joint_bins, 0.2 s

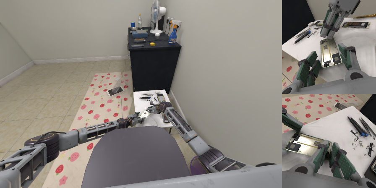R joints 14 18 -23 81 39 -52 152, 640 -153 39, 49 42 -77, 64 -77 -1, 14. L joints 44 28 -91 80 159 10 78, 575 -56 33, 55 -67 -50, -77 -63 -1, 66. Torso joints 22. Camera 90 -24 794, 72 -6 -69, -10 -100 -2

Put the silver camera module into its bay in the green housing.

128 127 128 126 128 129 127 26 128 128 128 128 128 128 128 137 128
